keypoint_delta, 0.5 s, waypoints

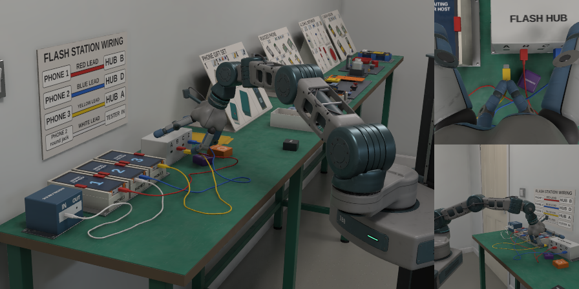R -53 578 1847, -40 90 18, 87 31 39, 116, tips 0 -126 136, 128 0 134, 0 9 154, -9 0 154. Base. Camera 645, 1 29 96, 100 -3 0

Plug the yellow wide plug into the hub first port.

R493510506512502501484495494t500501500i500500500m499490494r509501495 B500500500
